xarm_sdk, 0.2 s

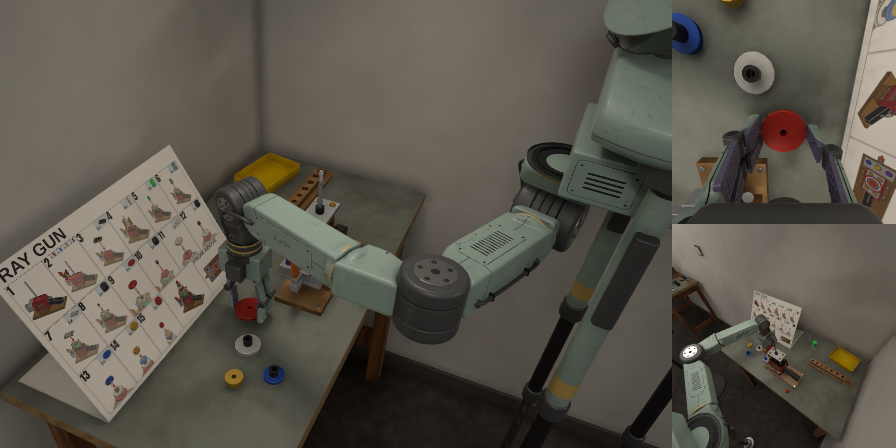R 690 272 802, -1 0 -100, 100 9 -1, 56. Base. Camera 244 870 1571, 33 -72 -61, -89 -45 6
arm.set_servo_cartesian([690.0, 272.2, 802.4, -179.6, 0.0, 95.0])
arm.set_gripper_position(396)
base.move(0.0, 0.0, 0.0)

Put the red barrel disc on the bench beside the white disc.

arm.set_servo_cartesian([690.0, 272.2, 792.4, -179.8, 0.0, 95.0])
arm.set_gripper_position(361)
base.move(0.1, 0.0, 0.0)
